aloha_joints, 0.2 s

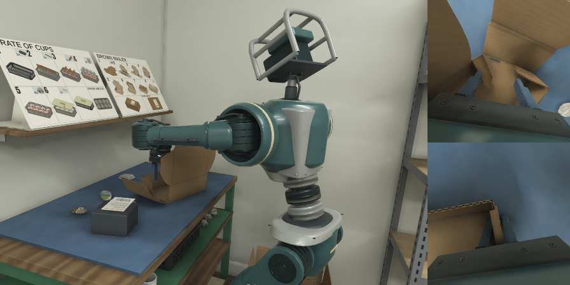R joints 91 15 -123 67 -95 53 53, 608 -124 32, 31 -7 -95, 8 -99 10, 18. L joints 83 23 -92 78 -95 84 156, 523 99 100, -1 0 -100, 98 19 -1, 69. Torso joints 362. Base. Camera -436 928 518, 63 -75 -19, -76 -65 6
[1.445, 0.404, -1.603, 1.358, -1.657, 1.472, 2.725, 0.63, 1.583, 0.260, -2.142, 1.166, -1.666, 0.926, 0.929, 0.16, 0.362, 0.000, 0.000, 0.000]

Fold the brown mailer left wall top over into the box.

[1.443, 0.400, -1.604, 1.348, -1.659, 1.469, 2.719, 0.63, 1.575, 0.248, -2.168, 1.177, -1.722, 0.896, 0.997, 0.16, 0.361, 0.000, 0.000, 0.000]
